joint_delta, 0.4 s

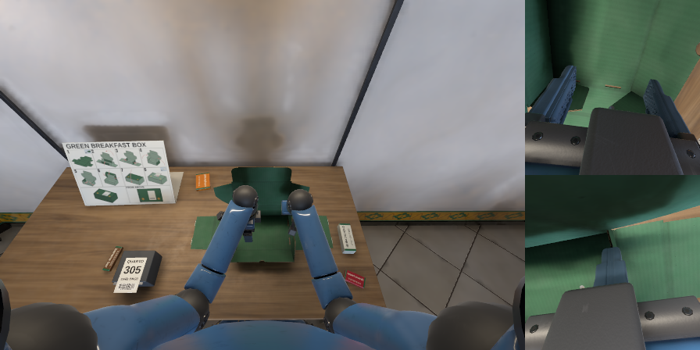R joints -15 4 99 -5 -84 15, 526 -119 97, 34 0 -94, 0 -100 0, 0. L joints -24 9 98 0 -107 -66, 450 50 106, 0 0 -100, -100 0 0, 83. Torso joints 761. Base. Camera 103 -1 880, 62 0 -79, 0 -100 0

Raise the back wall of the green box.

R501501490501508499501 L576403607499486423500
